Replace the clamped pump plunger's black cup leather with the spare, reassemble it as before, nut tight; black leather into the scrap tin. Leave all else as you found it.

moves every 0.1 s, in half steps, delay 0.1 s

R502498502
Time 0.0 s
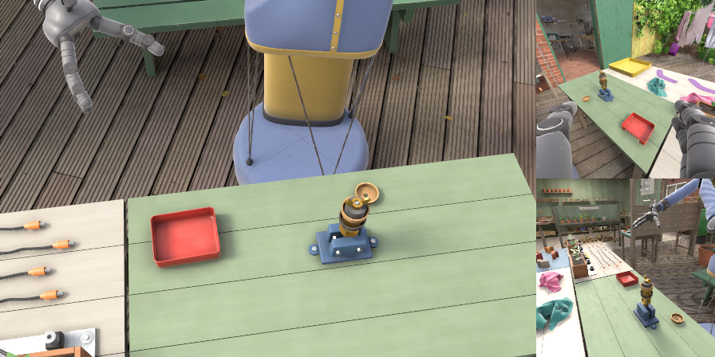C558 R430698433569540440433505426152t500408677i515590678m485590678e371618590

Re490516505
Re481532513
Re475544516
Re473546518
R504496502e473546516
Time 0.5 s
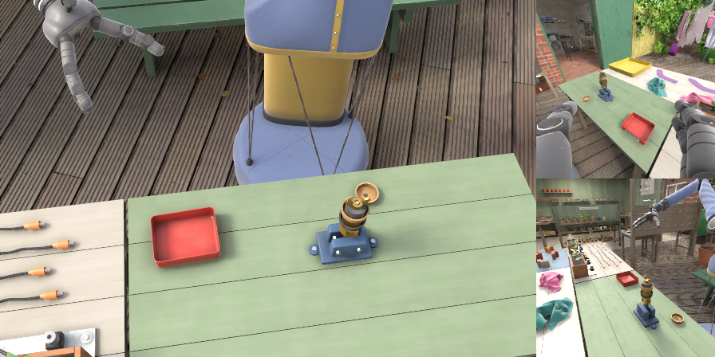C558 R430698433569540440433505426152t500408677i515590678m485590678e367625592

Re475546514
Re475548514
Re477546512
Re477546510
Re479546511
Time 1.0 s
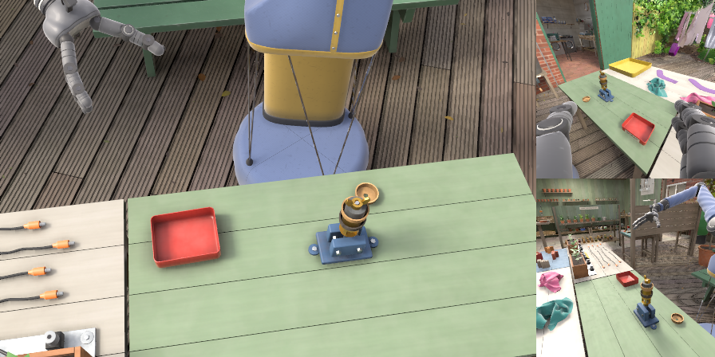C558 R430698433569540440433505426152t500408677i515590678m485590678e360637596

Re479546509
Re481546509
Re481546507
Re481546507
Re482544505
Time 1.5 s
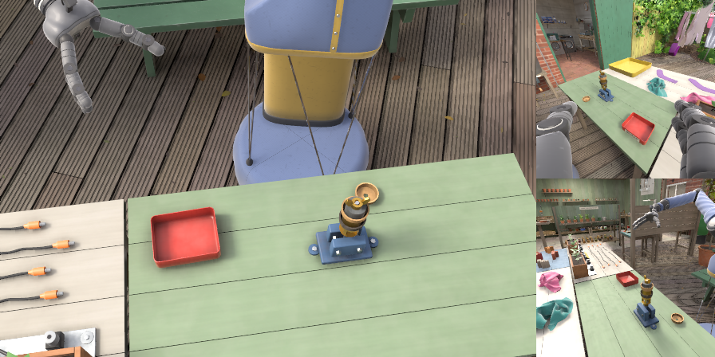C558 R430698433569540440433505426152t500408677i515590678m485590678e355649597

Re484542505
Re486542503
Re486542503
Re486542501
Re488538501
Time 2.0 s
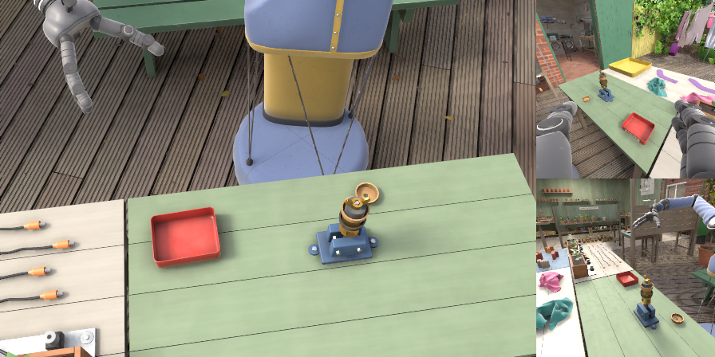C558 R430698433569540440433505426152t500408677i515590678m485590678e351660597

Re488540501
Re488540499
Re490538499
Re492532499
Re492534499
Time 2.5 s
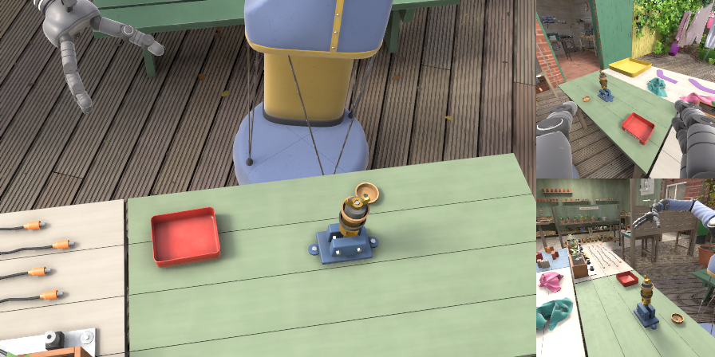C558 R430698433569540440433505426152t500408677i515590678m485590678e348670596

Re492532499
Re492534497
Re492534497
Re494530498
Re494528500
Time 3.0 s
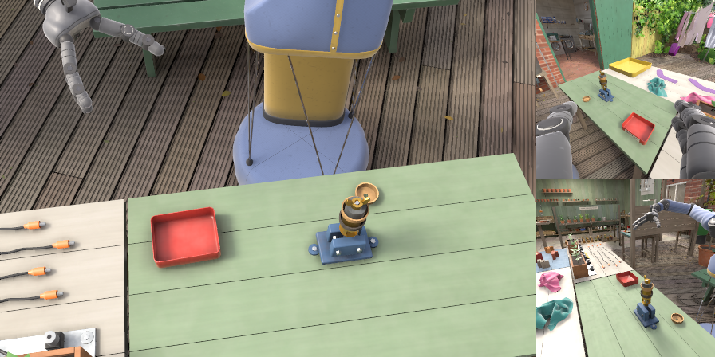C558 R430698433569540440433505426152t500408677i515590678m485590678e345679594

Re496526498
Re496526498
Re496526498
Re496524500
Re496524500
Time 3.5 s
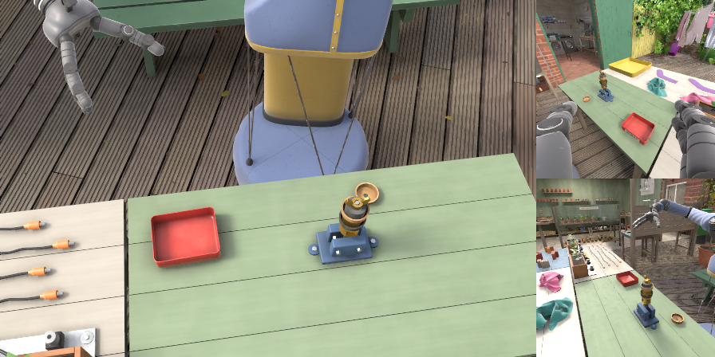C558 R430698433569540440433505426152t500408677i515590678m485590678e343686592

Re496524500
Re498522498
Re498524496
hold
Re496520502
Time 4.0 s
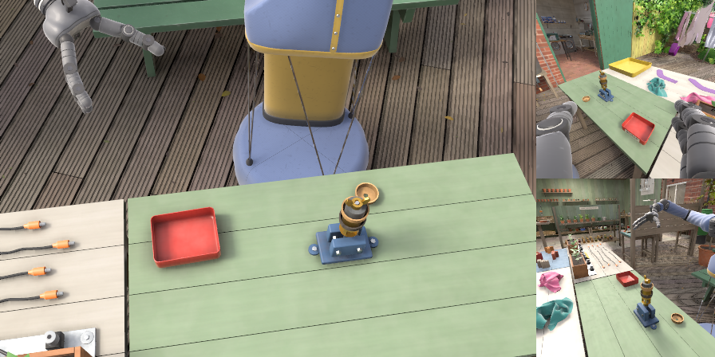C558 R430698433569540440433505426152t500408677i515590678m485590678e342692590

Re500520498
R506496500t500506500i500494500m500494500e498522494
R514498497502500502500t500512500i500488500m500488500
R529500490506500506500t500511500i500489500m500489500
R551504482509502511500t500509499i500490499m500490499
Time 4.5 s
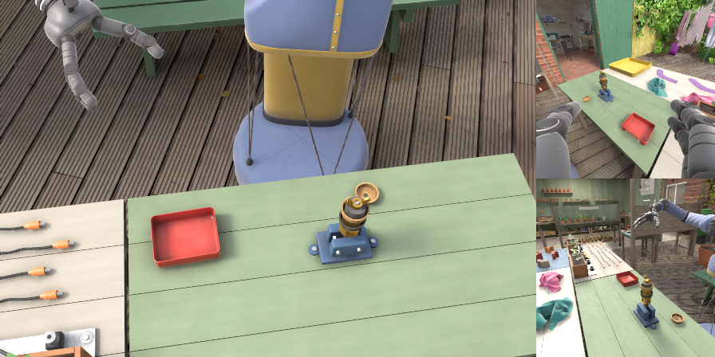C558 R432699432568543441433505426137t500419677i515579679m485579679e341696584

R566504475511502513500t500507499i500490499m500490499
R572504473513502513500t500506500i500489500m500489500
R572504473513502515500t500506500i500488500m500488500
R572504475513502515500t500507500i500488500m500488500
R572504475513502515500t500508500i500488500m500488500e500506354
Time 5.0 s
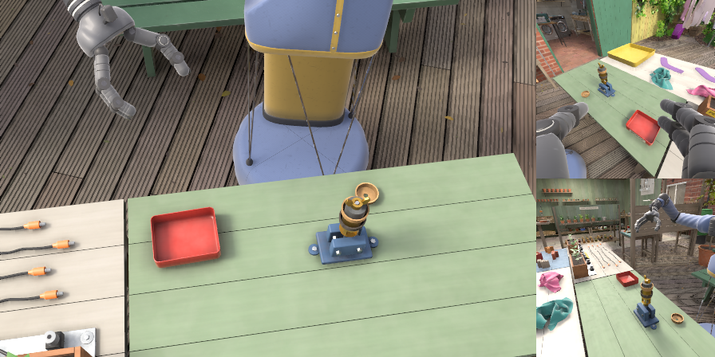C558 R449701425561557445431505428110t500430677i515562678m485562678e337696552

R572506473515502515500t500508500i500488500m500488500e509506342
R572506471515502515500t500508500i500495500m500495500
R574504471513502515500t500509500i500495500m500495500
R574504475513502515500t500510500i500497500m500497500
R574506473513502515500t500504500i500499500m500499500e543464369
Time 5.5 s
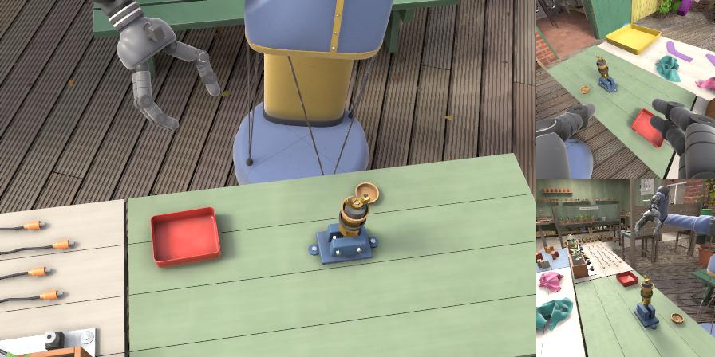C558 R469704417552571453429505430084t500444677i515551678m485551678e343695509

R576506471515502515500t500505500i500493500m500493500e548440383
R578506471515502515500i500499500m500499500e553426395
R582508470515502517500t500506500i500495500m500495500e563414398
R589510466517502519500t500502500i500502500m500502500e575400399
R595510465517502519500e587388406
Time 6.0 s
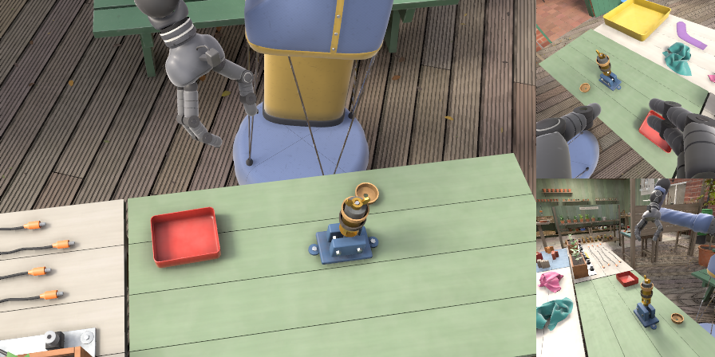C558 R490708408540584464427505432076t500449677i515548678m485548678e360673479

R597510463517502519500e598382415
R597508463517504519500e607376425
R593508462517504519500e615380436
R593510464517502517500e620388444
R591510464517502517500e624414441
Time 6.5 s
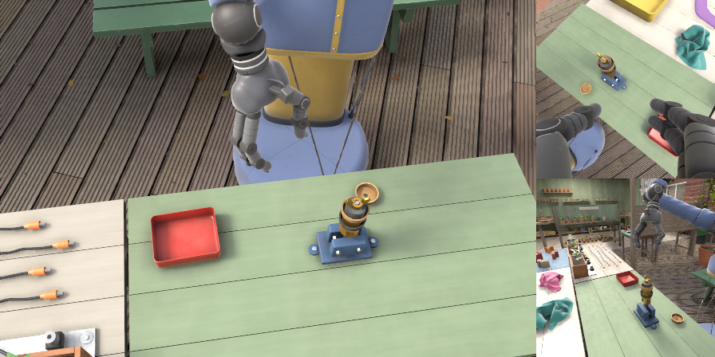C558 R514711398524595478425504434078t500449677i515549678m485549678e391641459

R589510464515502517500e627444433
R589512466515502517500e633452437
R589512466515502517500e638444453
R586510468515502517500e643452458
R584510468513502517500e643464462
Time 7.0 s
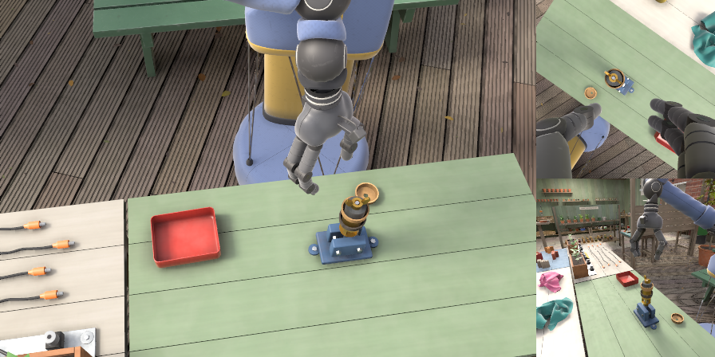C558 R536715388508599493423502436078t500449677i515549678m485549678e428625444

R580512468513502515500e644458478
R568516475511502513500e631452495
R545524485505502508500e590464502
R521528493502500504500e546480505
R504522498e518490505
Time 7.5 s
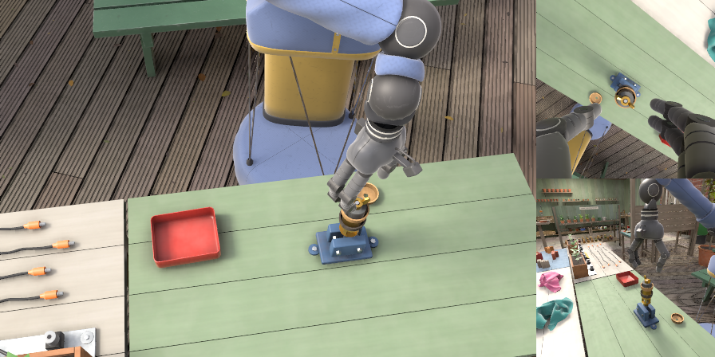C558 R548721383499600500423500437078t500449677i515549678m485549678e456615442

R500510502e506492504
Re500498502
R504500502
R504500502
hold
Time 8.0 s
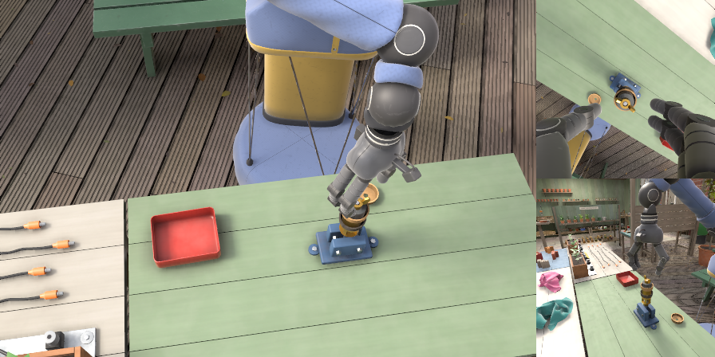C558 R548722383500600500423500437078t500449677i515549678m485549678e457614443

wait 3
R504496502
R504496504
R504496504
hold
hold
